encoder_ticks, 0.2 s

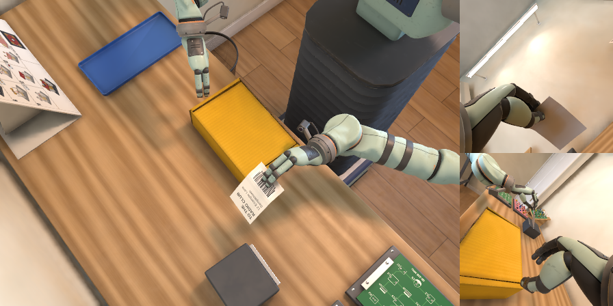R joints 82 71 -88 112 88 -23 14, 500 -127 151, 15 20 -97, 55 80 25, 36, tips 13 15 104, 18 64 105, 4 64 105. L joints 32 44 -49 114 -36 -66 111, 552 148 176, 91 -7 -41, -41 4 -91, 0, tips 13 -38 103, 18 -46 105, 4 -47 105. Torso joints 285. Base. Camera 790 319 979, -25 -31 -92, -76 65 -1
2984,2855,1051,3319,3048,1786,2207,36,13,15,104,18,64,105,4,64,105,2409,2546,1492,3349,1635,1300,3316,0,13,-38,103,18,-46,105,4,-47,105,285,0,0,2048

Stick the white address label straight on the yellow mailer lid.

2985,2857,1051,3320,3048,1785,2208,37,13,14,104,18,64,106,4,64,105,2416,2459,1457,3357,1631,1240,3265,0,14,-50,98,17,-37,101,4,-43,103,284,0,0,2048
